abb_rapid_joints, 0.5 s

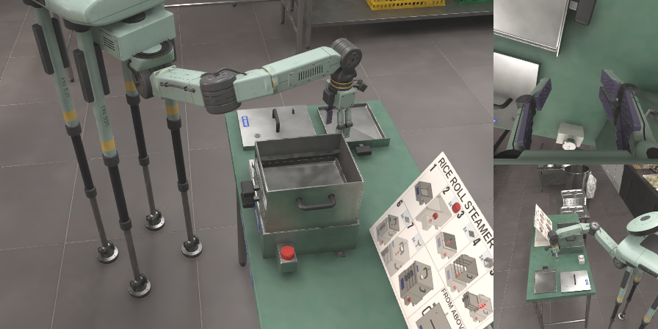R joints 12 109 -89 83 -71 94 4, 709 289 135, -1 -1 -100, 92 -39 -1, 69. Torso joints 616. Base. Camera 1440 -833 1125, -53 54 -65, 72 69 -1
MoveAbsJ [12.4,108.8,-89.2,83.2,-70.8,93.6,4.3], vmax, fine, tool0;
g_MoveTo 69.5;
Set_torso [616.4];
Set_base [0.0,0.0,0.0];

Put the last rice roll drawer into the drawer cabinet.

MoveAbsJ [-5.5,103.8,-96.5,59.8,-74.8,91.2,12.5], vmax, fine, tool0;
Set_base [0.1,-0.2,0.0];
